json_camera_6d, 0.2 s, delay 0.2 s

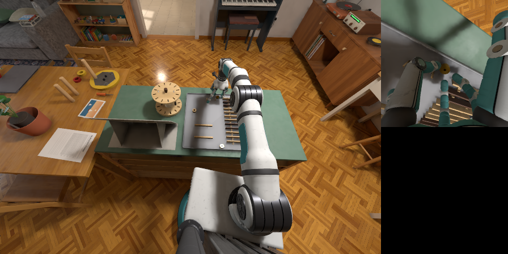R 208 -241 1047, 0 51 86, 89 40 -24, 36, tips 0 -26 146, 113 -36 129, 15 21 147, -15 21 146, -113 -36 129. Base. Camera 815, 0 -51 -86
{"arm": {"position": [0.208, -0.241, 1.047], "rotation": [0.462, -0.761, 0.455, 0.887, 0.396, -0.238], "gripper": 0.036, "thumb": [0.000, -0.026, 0.146], "index": [0.113, -0.036, 0.129], "middle": [0.015, 0.021, 0.147], "ring": [-0.015, 0.021, 0.146], "little": [-0.113, -0.036, 0.129]}, "base": [0.000, 0.000, 0.000]}

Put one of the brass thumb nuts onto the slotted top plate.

{"arm": {"position": [0.208, -0.240, 1.051], "rotation": [0.423, -0.777, 0.466, 0.906, 0.362, -0.219], "gripper": 0.035, "thumb": [0.000, -0.026, 0.146], "index": [0.113, -0.036, 0.129], "middle": [0.016, 0.021, 0.147], "ring": [-0.015, 0.021, 0.146], "little": [-0.113, -0.037, 0.129]}, "base": [0.000, 0.000, 0.000]}
